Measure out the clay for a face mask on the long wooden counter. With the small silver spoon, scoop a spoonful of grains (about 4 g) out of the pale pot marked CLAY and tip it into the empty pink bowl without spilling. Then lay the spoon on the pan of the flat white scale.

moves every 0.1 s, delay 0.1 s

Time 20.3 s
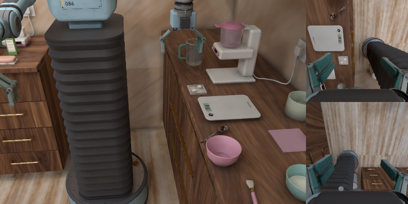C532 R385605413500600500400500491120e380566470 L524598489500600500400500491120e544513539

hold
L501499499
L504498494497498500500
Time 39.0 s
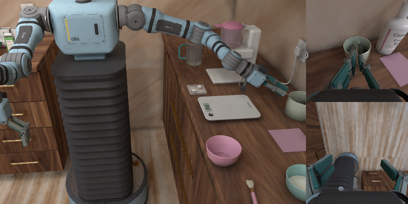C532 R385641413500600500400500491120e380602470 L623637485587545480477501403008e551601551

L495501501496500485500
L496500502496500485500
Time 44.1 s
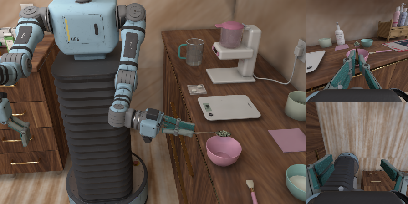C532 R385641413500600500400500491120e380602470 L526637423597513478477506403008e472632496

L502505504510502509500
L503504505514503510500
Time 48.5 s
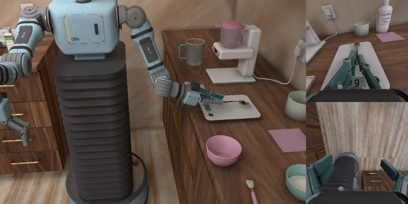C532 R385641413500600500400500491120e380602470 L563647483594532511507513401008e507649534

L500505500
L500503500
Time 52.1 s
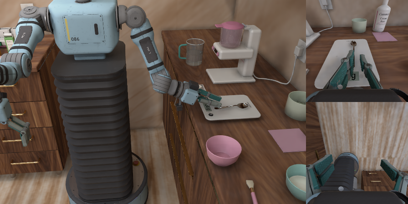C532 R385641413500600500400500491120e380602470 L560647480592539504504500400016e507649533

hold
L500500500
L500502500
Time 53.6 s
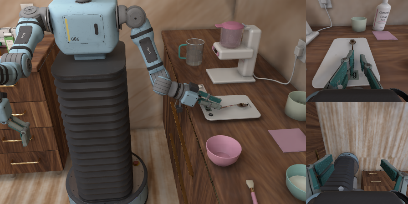C532 R385641413500600500400500491120e380602470 L560649480592539504504500400016e507649534

L498492500
L495486501500502499522
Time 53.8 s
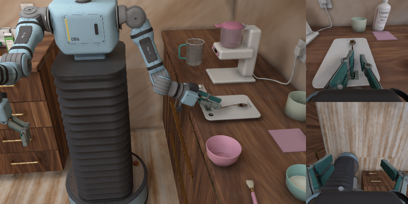C532 R385641413500600500400500491120e380602470 L560649480592539504504500400017e507649534

L489479501500504499500
L484473501500505498508
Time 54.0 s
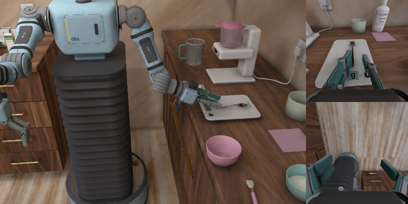C532 R385641413500600500400500491120e380602470 L559646480592539502502500400037e507649533

L482470501500506497500
L484471501500506497500
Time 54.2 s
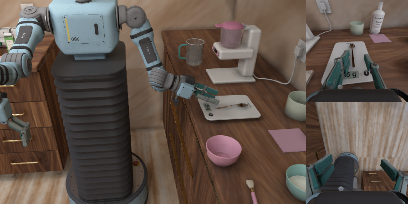C532 R385641413500600500400500491120e380602470 L554638481593537497497500400045e503650532

L488477501500504497500
L492485501500502498500
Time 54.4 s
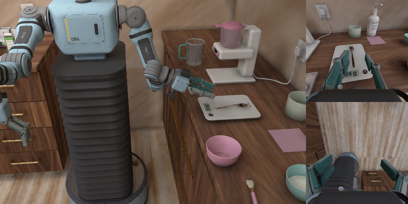C532 R385641413500600500400500491120e380602470 L551632481593536492492500400045e501650530

L496493500
hold
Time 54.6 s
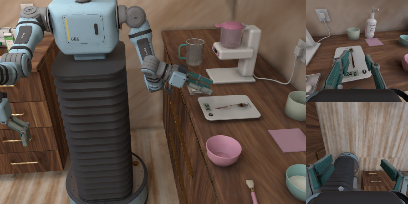C532 R385641413500600500400500491120e380602470 L549630481593535491491500400045e500650530

hold
hold
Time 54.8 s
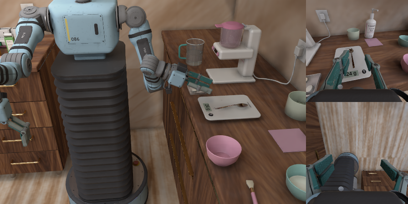C532 R385641413500600500400500491120e380602470 L549629481593535491491500400045e499651529

hold
hold
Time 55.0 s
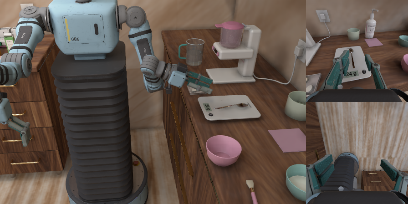C532 R385641413500600500400500491120e380602470 L549629481593535492491500400045e499651529

hold
hold
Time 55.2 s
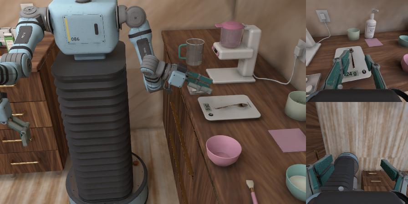C532 R385641413500600500400500491120e380602470 L549629481593535492491500400045e499651529

hold
hold
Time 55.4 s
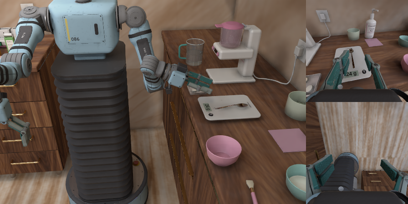C532 R385641413500600500400500491120e380602470 L549629481593535492491500400045e499651529

hold
hold
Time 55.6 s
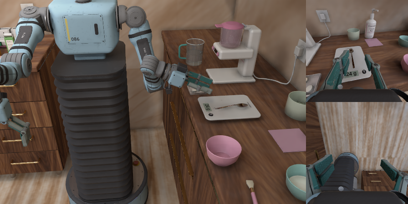C532 R385641413500600500400500491120e380602470 L549629481593535492491500400045e499651529

done
